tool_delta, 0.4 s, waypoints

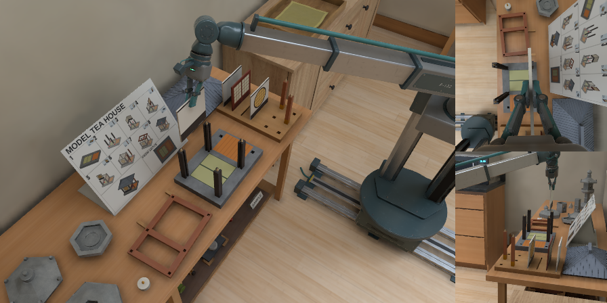R -120 832 871, -24 90 -37, -83 0 55, 4. Base. Camera 1182, 0 78 63, 100 0 0

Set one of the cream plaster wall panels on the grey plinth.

R441501620500500500497
